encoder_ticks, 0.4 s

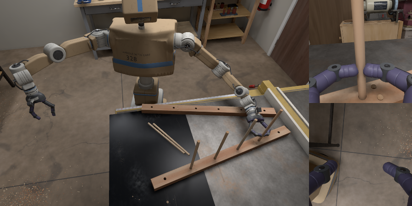R joints 94 36 5 2 -84 -80 120, 524 -481 144, 24 17 -96, 32 -94 -9, 65, tips 0 -41 146, 0 41 147. L joints 4 53 12 58 -11 20 137, 507 703 86, 98 17 -6, 17 -99 0, 4, tips 0 11 129, 0 -10 130. Torso joints 492. Base. Camera 1113 210 987, -66 -9 -75, -11 99 -2
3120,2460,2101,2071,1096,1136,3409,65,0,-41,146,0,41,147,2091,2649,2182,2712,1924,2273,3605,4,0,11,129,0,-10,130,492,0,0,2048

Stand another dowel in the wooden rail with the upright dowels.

3122,2463,2101,2071,1090,1136,3412,66,0,-42,146,0,41,147,2069,2662,2202,2754,1904,2230,3627,0,0,-6,117,0,17,109,492,0,0,2048
